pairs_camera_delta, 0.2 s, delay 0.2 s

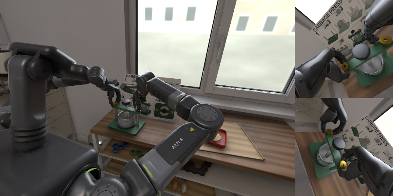R -57 59 774, -2 91 42, -31 -40 86, 34, tips 15 23 124, 24 72 125, 6 72 125, -10 41 60, -22 41 54. L -201 30 828, -3 91 42, -40 38 -84, 35, tips 15 -22 124, 24 -72 125, 7 -72 125, -10 -41 60, -22 -40 55. Base. Camera 539, 3 -90 -43

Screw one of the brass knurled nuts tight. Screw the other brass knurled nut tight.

R: position x=+1 y=+0 z=+2 rotation rx=+1.7 ry=-36.5 rz=-16.3 grip=+1 thumb thumb_x=+0 thumb_y=+0 thumb_z=+0 index index_x=+0 index_y=+0 index_z=+0 ring ring_x=+0 ring_y=-1 ring_z=+6 little little_x=+1 little_y=-1 little_z=+5 | L: position x=+2 y=+0 z=+0 rotation rx=+1.6 ry=-35.8 rz=-16.7 grip=+1 thumb thumb_x=+0 thumb_y=+0 thumb_z=+0 index index_x=+0 index_y=+0 index_z=+0 middle middle_x=+0 middle_y=+0 middle_z=+0 ring ring_x=+0 ring_y=+1 ring_z=+5 little little_x=+0 little_y=+0 little_z=+3 | base forward=+0 left=+0 turn_left=+0.0
